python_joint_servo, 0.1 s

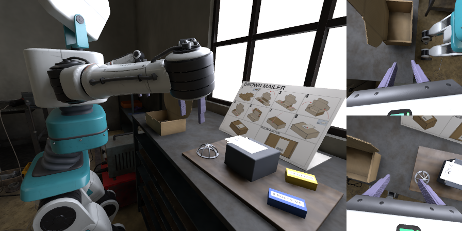R joints 98 54 -79 113 95 -97 53, 446 -222 140, 16 6 -99, 11 -99 -4, 100. L joints 95 67 -75 106 112 -97 -35, 416 266 160, 0 -31 -95, -98 -17 6, 50. Torso joints 343. Base. Camera 68 -731 324, 48 83 -28, 87 -49 1
right.servo_j([1.705, 0.942, -1.375, 1.972, 1.651, -1.687, 0.932])
right.gripper.move(0.100)
left.servo_j([1.667, 1.163, -1.302, 1.851, 1.953, -1.685, -0.616])
left.gripper.move(0.050)
torso.move(0.343)
base.move(0.000, 0.000, 0.000)

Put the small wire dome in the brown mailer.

right.servo_j([1.709, 0.982, -1.388, 1.946, 1.625, -1.732, 1.110])
left.servo_j([1.669, 1.162, -1.306, 1.851, 1.952, -1.685, -0.612])
